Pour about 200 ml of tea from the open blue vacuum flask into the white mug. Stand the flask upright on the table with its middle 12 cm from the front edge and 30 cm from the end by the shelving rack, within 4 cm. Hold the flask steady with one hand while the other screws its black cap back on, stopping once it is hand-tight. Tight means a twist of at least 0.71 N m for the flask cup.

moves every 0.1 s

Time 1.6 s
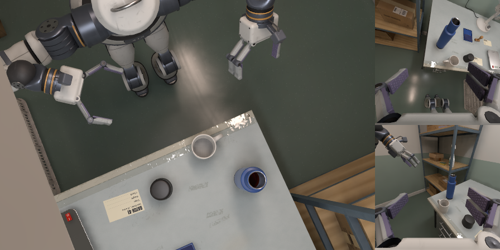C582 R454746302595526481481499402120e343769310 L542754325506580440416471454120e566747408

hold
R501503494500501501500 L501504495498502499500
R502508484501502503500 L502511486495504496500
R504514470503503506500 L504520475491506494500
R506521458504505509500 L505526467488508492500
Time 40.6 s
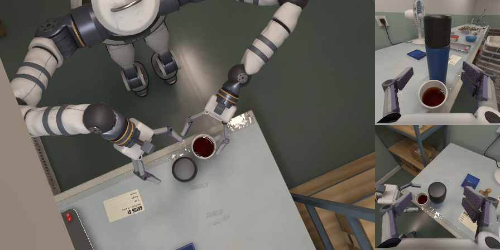C582 R484757264561571464448500414108e389745290 L508801277451528417414500551104e573771380

hold
hold
hold
hold
hold
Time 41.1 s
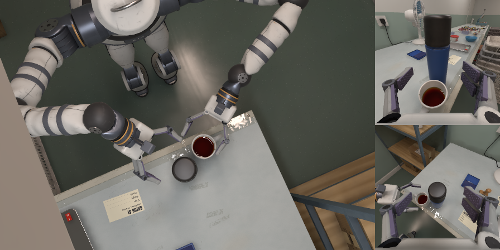C582 R484757264561571464448500414108e389745290 L508801277451528417414500551104e573771380

done
